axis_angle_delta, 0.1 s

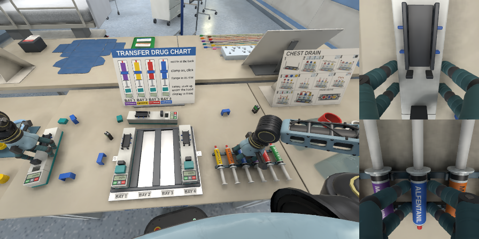R 296 -343 28, 0 0 -100, 17 99 0, 21, tips 19 -19 131, 19 18 131, -19 18 130, -19 -18 131. L 515 498 41, 0 0 -100, 1 -100 0, 55, tips 19 36 131, 19 -35 131, -19 -36 131, -19 35 131. Base. Camera 126 -17 611, 59 -14 -79, -24 -97 0

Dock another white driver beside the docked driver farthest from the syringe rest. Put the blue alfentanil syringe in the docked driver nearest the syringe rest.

right position: 0.0 0.0 0.0; gripper: 0.1; thumb: 0.0 2.2 -1.0; index: 0.0 -3.1 -1.6; middle: 0.0 -3.1 -1.6; ring: 0.0 3.2 -1.6
left position: 0.0 0.0 0.1; rotation: 0.69 -0.07 -0.72 0.7; gripper: 3.5; thumb: 0.0 -2.5 -0.6; index: 0.0 3.6 -1.1; middle: 0.0 3.6 -1.1; ring: 0.0 -3.6 -1.1
base: 0.0 0.0 0.0
